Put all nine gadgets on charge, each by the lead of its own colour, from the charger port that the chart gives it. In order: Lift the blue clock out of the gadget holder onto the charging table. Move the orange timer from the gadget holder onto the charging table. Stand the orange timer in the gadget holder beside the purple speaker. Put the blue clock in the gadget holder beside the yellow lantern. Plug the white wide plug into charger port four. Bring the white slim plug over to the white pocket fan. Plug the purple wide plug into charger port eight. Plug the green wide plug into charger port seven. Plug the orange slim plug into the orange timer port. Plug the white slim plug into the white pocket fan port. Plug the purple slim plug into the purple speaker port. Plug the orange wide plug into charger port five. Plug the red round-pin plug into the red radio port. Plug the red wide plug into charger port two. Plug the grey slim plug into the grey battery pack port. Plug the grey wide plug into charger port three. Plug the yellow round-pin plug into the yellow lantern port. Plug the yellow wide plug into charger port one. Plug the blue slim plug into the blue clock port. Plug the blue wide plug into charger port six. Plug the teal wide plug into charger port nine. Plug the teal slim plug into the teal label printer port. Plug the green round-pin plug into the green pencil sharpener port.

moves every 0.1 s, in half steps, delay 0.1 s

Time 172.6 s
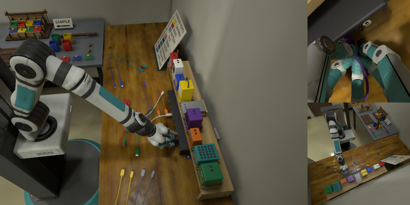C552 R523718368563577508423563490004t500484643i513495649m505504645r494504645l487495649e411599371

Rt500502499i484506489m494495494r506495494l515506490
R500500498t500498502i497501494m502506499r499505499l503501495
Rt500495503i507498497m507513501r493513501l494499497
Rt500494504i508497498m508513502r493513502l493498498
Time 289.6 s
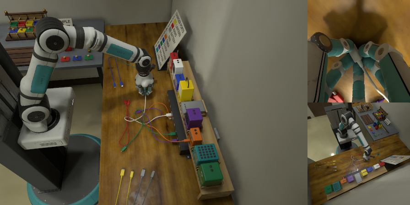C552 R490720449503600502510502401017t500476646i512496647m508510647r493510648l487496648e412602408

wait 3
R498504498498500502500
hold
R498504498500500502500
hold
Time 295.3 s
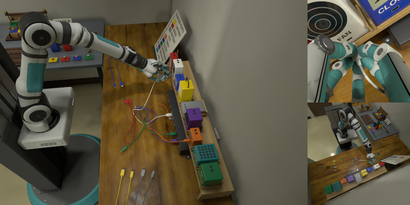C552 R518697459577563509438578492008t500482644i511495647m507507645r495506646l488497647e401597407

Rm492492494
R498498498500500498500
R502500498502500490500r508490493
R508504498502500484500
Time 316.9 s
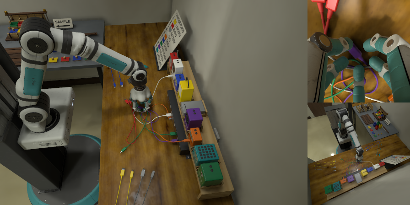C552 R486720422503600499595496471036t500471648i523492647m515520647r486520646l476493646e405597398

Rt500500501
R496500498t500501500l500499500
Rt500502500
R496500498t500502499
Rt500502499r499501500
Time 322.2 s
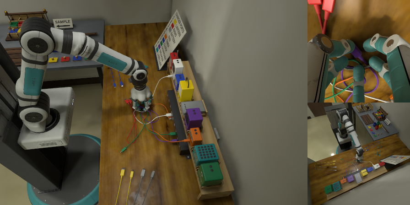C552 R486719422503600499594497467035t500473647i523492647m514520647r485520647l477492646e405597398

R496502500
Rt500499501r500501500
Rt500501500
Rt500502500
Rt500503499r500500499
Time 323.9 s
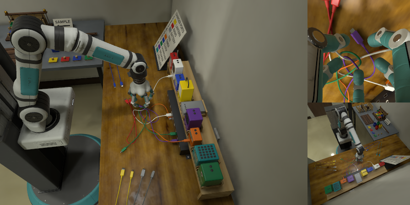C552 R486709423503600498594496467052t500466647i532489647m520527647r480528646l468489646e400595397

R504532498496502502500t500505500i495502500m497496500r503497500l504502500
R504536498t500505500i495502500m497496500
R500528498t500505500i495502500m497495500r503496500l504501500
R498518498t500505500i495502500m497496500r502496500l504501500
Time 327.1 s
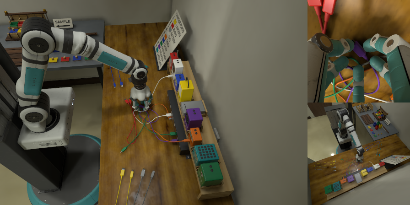C552 R486718423503600496594496466034t500476646i523492647m516520647r485520647l477493647e405597399

R500480498t500499500m499500500r501500500
R500486498t500499500m498500499r501500500
hold
hold
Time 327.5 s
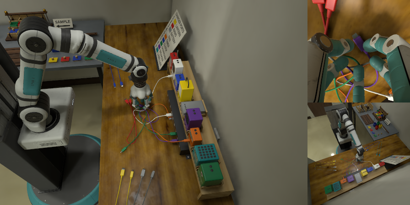C552 R486716423503600496594496466034t500475646i523492647m515520647r485520647l477493647e404597398

hold
hold
hold
R500498500500502500500
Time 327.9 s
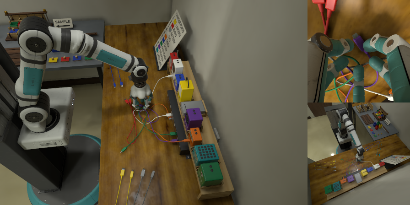C552 R486716423503600496594496466034t500475646i523492647m515520646r485520647l477493647e404597398

R504494504502510498500
R506490506504516498500
R504496504504512498500
R502508500
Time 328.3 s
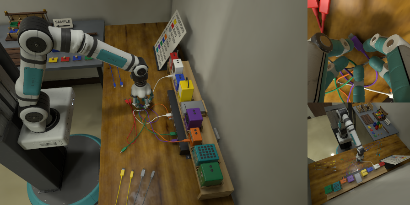C552 R487715424503600498591496458034t500475646i523492647m515520646r486520647l477493647e404597398

R500512500
R500512500
R498508498
R498508498
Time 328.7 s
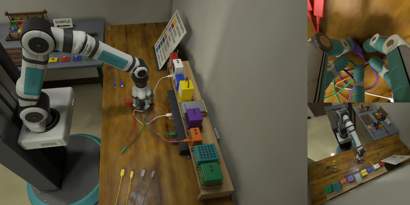C552 R488718424503600498591496458034t500475646i523492647m515520646r486520647l477493647e406597399

R498508498
R498508498
hold
hold
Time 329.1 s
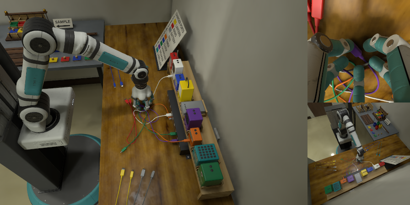C552 R487719424503600498591496458033t500476646i523492647m515520646r486520647l477493647e406598399

hold
R498502498
hold
Rt500500501
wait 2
R498502498t500499501m499500501
R498504500
Rt500498501
R498504498m500500499
hold
Rt500497501
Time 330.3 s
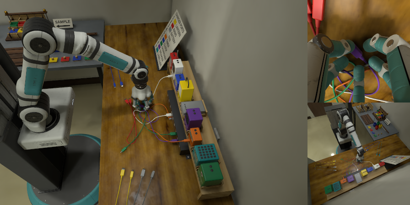C552 R487719424503600498591496458032t500477646i523492647m514520646r486520647l477493647e406598399

hold
R496504498t500496501
R496504500
Rt500496502
Rm501500501
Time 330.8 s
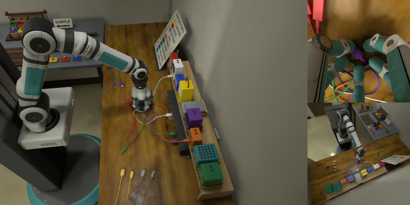C552 R487720425503600498591496458033t500477646i523492647m514520646r486520647l477493647e406598399

Rt500495502
Rt500495502
hold
hold
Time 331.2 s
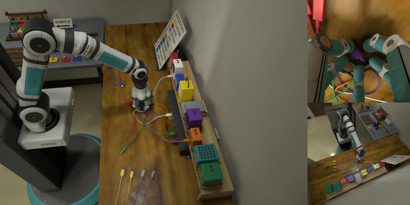C552 R487720425503600498591496458035t500473647i523492647m515520647r486520647l477493647e406598399

Rt500497502
hold
Rt500499501
R496500498t500500501r500499500
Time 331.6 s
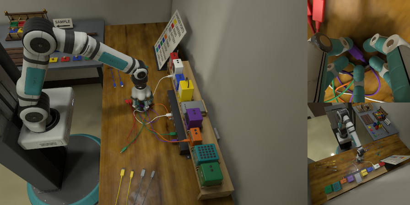C552 R487720425503600498591496458035t500473648i523492647m515520647r486520647l477493647e406598399

R494502498t500501500
hold
Rt500500499m500499499
R498500498
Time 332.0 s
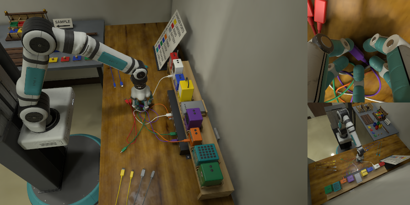C552 R486720425503600498591496458034t500475647i523492647m515520647r486520647l477493647e406598399

hold
hold
Rm499500500
hold
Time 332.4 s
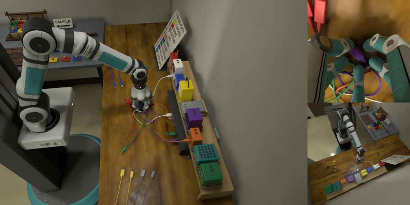C552 R486720425503600498591496458033t500475647i523492647m515519646r486520647l477493647e406598399

R500494498r499500500
R500486498t500501500
R500480498t500501500
R500478498m501500501
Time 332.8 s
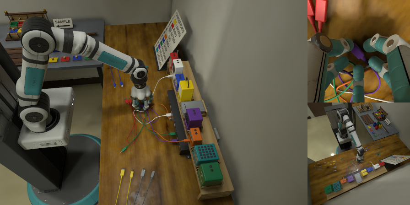C552 R486718425503600498591496458033t500475647i523492647m514520646r485520647l477493647e405597399

R498484498
Rr501500500
hold
hold
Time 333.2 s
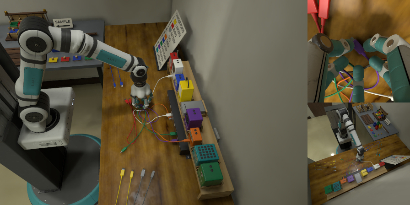C552 R486716425503600498591496458033t500475647i523492647m515520647r485520647l477493647e404597399

hold
hold
R504500496500498500500
R510502496500496500500
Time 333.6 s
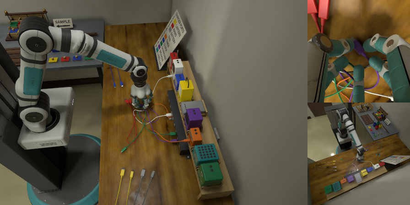C552 R487716425503600498591496459033t500475647i523492647m515520647r486520647l477493647e404597399

R508504496
R502506498
R498506498
R498508498
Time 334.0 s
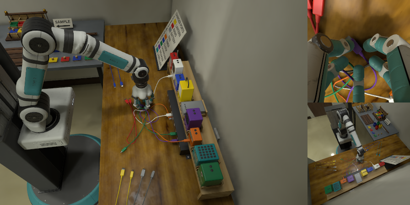C552 R488718424503600498591496460033t500475647i523492647m515520647r486520647l477493647e406597399

R498508498
R498508498
hold
hold
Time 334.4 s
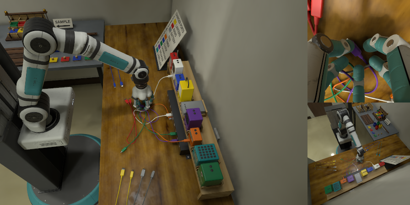C552 R488719424503600498591496460032t500476646i523492647m515520647r486520647l477493647e407598399

hold
Rt500498501
hold
R498504500
R496504500
Rt500497501
hold
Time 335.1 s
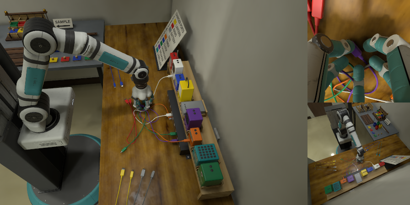C552 R488719425503600498591496460032t500477646i523492647m515520647r486520647l477493647e407598399

Rt500496502
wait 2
Rt500496502
R496504500t500495502
R494504500
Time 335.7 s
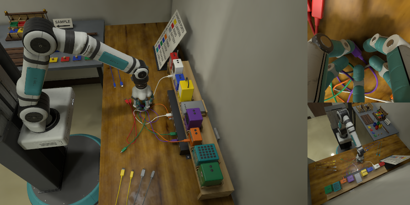C552 R488719425503600498591496460032t500477646i523492647m515520647r486520647l477493647e407598399

Rt500495503
Rt500494503
hold
hold
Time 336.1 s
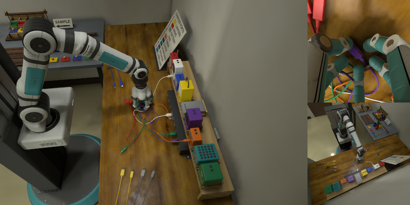C552 R487720425503600498591496460035t500472648i523492647m515520647r486520647l477493647e407598399

Rt500499500
Rt500501500
Rt500501499
R498494498t500500499i502499500m501502500r499502500l498499500
R500474498t500496499i505498500m503505500r496505500l495498500
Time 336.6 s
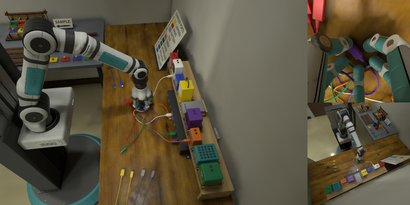C552 R487719425503600498591496460035t500472648i524492647m515520647r486520647l476492647e406598399

R500454498t500493499i508497500m505507500r495507500l492497500
R498444498i508498500m504506500r495506500l493498500
R500452498
R500472498
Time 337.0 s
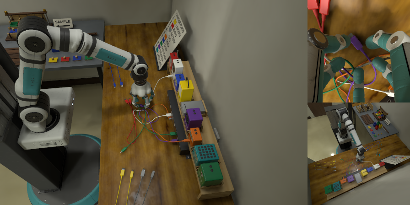C552 R487709425504600498591496460051t500466647i532490647m519526647r481527647l469490647e401595398

hold
hold
hold
R506508496496500488500
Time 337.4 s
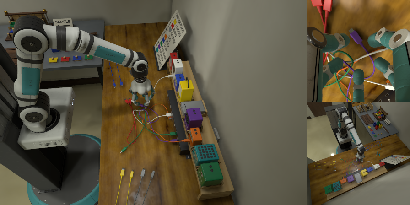C552 R487708425503600498591496460052t500466647i533490647m520527647r480527647l468490647e401595397

R514518492491500478500
R516520492489500474500
R514520492489500474500
R508518496492500482500
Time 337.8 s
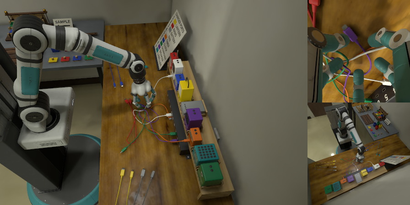C552 R491713423521597490589477461052t500466647i533490647m520527647r480527647l468490647e399595398

R502518498
R500516498
R498512498
R498506498
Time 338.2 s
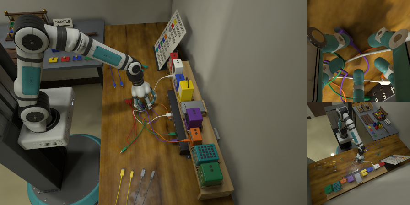C552 R492717423524597489588474461051t500466646i533490647m520527647r480527647l468490647e401595399

R498504498
R496504500500504500500
R494502504500512500500t500499501
R488502510500522500500
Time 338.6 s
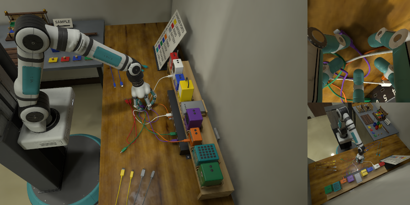C552 R491717423523597489587474459050t500468645i533490647m520527647r480527647l468490647e401596400

R482502518500530500500t500497502
R477500523500536498500t500495502
R475500527500542498500t500494502
R477498535500548500500t500499500
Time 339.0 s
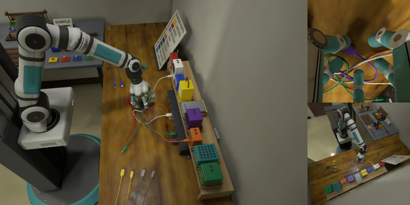C552 R487717429520596482572474436052t500465647i533490647m520527647r480527647l468490647e401596403

R479498541500552500500
R479498543502552500500
R481498542502550500500
R481500540500548500500t500501500
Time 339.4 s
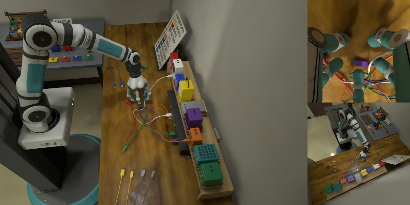C552 R483717437513597477547474416052t500465647i533490647m520527647r480527647l468490647e404599408

R483498536500546500500
R487498532500540500500
R489498530502532500500
R489498522502522500500m500500499
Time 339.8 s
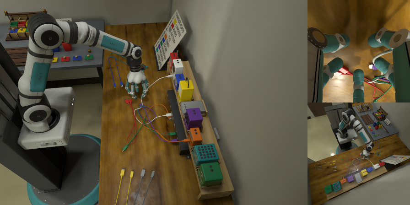C552 R480718445505596474517473405052t500466647i533490647m520527647r480527647l468490647e407601413

R494496514500514500500
R496494506500508500500
R498486502
R498474498
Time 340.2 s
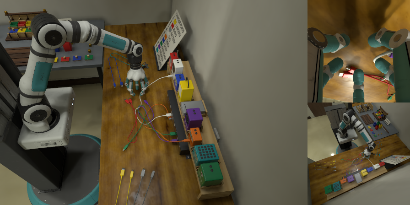C552 R479717448502596474508474404052t500466647i533490647m520528647r480527647l468490647e407601413

R498466498502500500500
R500466504510500500500
R500468508520500503500
R498470508526500503500
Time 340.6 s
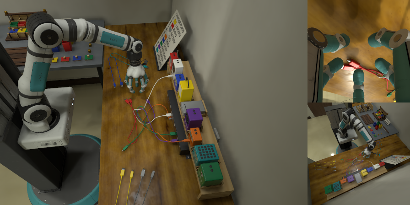C552 R479710449502598479508479403052t500466647i533490647m520528646r480527647l468490647e404599410

R498472510524500503500
R500482506514500500500
R500494500506500500500
hold
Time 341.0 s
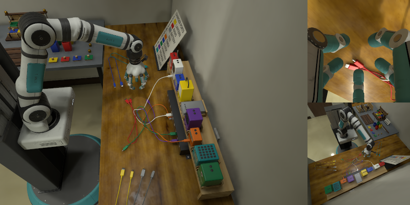C552 R479706451501600493508493401052t500466647i533490647m520528646r480527647l468490647e401597407

R498498498
R500498496500498500500
R505498480500486500500
R511498462500472500500
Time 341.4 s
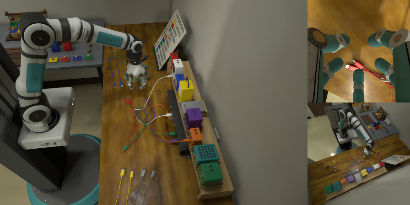C552 R479706450501600493513493401052t500466647i533490647m520528646r480527647l468490647e401597406

R513498452500466500500
R513498452500466500500
R515498454500466500500
R515498454500466500500
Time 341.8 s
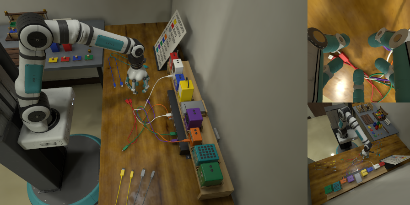C552 R482706441502600494535493406052t500466647i533490647m520528646r480527647l468490647e401596403

R513498454500466500500
R513498454500466498500
R513498454500466498500
R513498456498468500500
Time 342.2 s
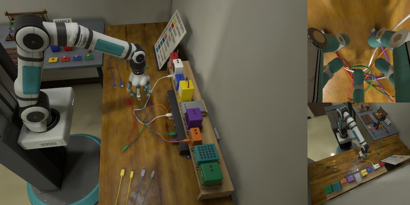C552 R486706431504600495558493419052t500466647i533490647m520528646r480527647l468490647e400595399

R509498472498480500500
R502498490500494500500
hold
hold
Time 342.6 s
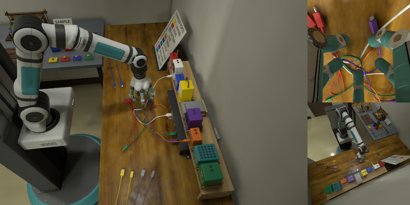C552 R487706427505600495567493426052t500466647i533490647m520528646r480527647l468490647e400595398

R512506500494508496500
R526514503488516492500
R532520503486520490500
R530518503486520490500
